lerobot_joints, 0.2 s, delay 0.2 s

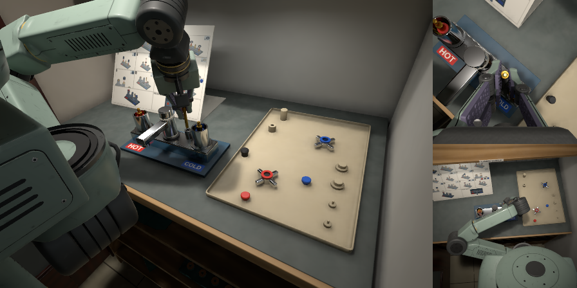R joints -86 109 51 141 76 106 72, 537 110 141, 34 36 -87, 76 -65 3, 10. Torso joints 581. Base. Camera 190 -288 403, 61 53 -59, 61 -79 -9
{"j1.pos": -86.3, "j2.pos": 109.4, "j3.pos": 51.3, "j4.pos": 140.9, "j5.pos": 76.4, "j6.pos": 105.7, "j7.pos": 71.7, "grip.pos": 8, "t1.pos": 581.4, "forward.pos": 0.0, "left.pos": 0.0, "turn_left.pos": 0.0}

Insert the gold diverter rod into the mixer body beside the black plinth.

{"j1.pos": -86.3, "j2.pos": 109.1, "j3.pos": 51.9, "j4.pos": 141.4, "j5.pos": 76.8, "j6.pos": 105.5, "j7.pos": 71.4, "grip.pos": 6, "t1.pos": 581.5, "forward.pos": 0.0, "left.pos": 0.0, "turn_left.pos": 0.0}
